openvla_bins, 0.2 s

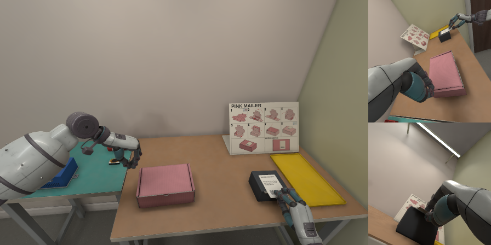R 385 293 667, -5 -26 96, -2 -96 -26, 0, tips 21 46 153, 30 64 155, 6 65 154. L -222 176 695, 0 84 54, -89 25 -39, 0, tips 21 -50 153, 29 -65 154, 6 -63 154. Base. Head 9 32. Camera 687, 0 -85 -53

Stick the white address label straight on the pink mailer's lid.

128 126 126 128 128 128 1 128 128 128 128 128 128 128 128 128 128 128 128 128 128 128 0 128 128 128 128 128 128 128 128 128 128 128 128 128 128
